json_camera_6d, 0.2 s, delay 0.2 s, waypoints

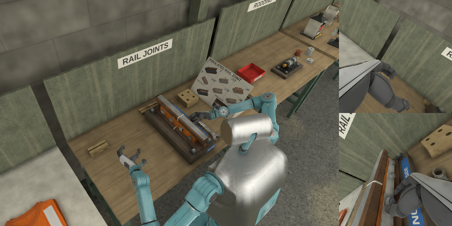R 141 59 1605, -75 56 -35, -57 -28 77, 21, tips 16 22 125, 15 73 125, 6 43 74. L -213 199 1354, 14 -52 84, 98 18 -5, 72, tips 15 -3 125, 24 -90 125, 6 -90 125. Base. Camera 1329, 8 -67 -74
{"right": {"position": [0.141, 0.059, 1.605], "rotation": [-0.334, -0.783, -0.525, -0.570, -0.276, 0.774], "gripper": 0.021, "thumb": [0.016, 0.022, 0.125], "index": [0.015, 0.073, 0.125], "middle": [0.006, 0.043, 0.074]}, "left": {"position": [-0.213, 0.199, 1.354], "rotation": [0.121, -0.833, -0.540, 0.982, 0.178, -0.055], "gripper": 0.072, "thumb": [0.015, -0.003, 0.125], "index": [0.024, -0.090, 0.125], "middle": [0.006, -0.090, 0.125]}, "base": [0.000, 0.000, 0.000]}

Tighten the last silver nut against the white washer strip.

{"right": {"position": [0.154, 0.049, 1.610], "rotation": [-0.343, -0.782, -0.520, -0.571, -0.266, 0.777], "gripper": 0.021, "thumb": [0.016, 0.021, 0.124], "index": [0.015, 0.072, 0.125], "middle": [0.006, 0.043, 0.074]}, "left": {"position": [-0.212, 0.198, 1.354], "rotation": [0.125, -0.835, -0.536, 0.981, 0.187, -0.061], "gripper": 0.072, "thumb": [0.015, -0.004, 0.125], "index": [0.024, -0.090, 0.125], "middle": [0.006, -0.090, 0.125]}, "base": [0.000, 0.000, 0.000]}
